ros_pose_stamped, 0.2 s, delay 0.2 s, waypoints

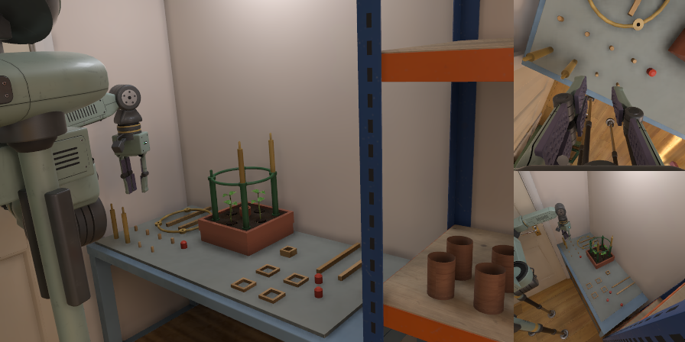R 640 226 183, 0 -1 -100, 27 -96 1, 30. Base. Camera -314 -734 543, 83 50 -25, 50 -87 -7
pose: {position: {x: 0.6404, y: 0.2256, z: 0.1831}, orientation: {x: 0.990, y: 0.139, z: -0.002, w: 0.005}}
gripper: {position: 0.0295}
base: {forward: 0.0000, left: 0.0000, turn_left: 0.000}

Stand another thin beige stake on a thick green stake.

pose: {position: {x: 0.6264, y: 0.2821, z: 0.1467}, orientation: {x: 0.988, y: 0.152, z: -0.001, w: 0.002}}
base: {forward: -0.0004, left: 0.0000, turn_left: 0.000}
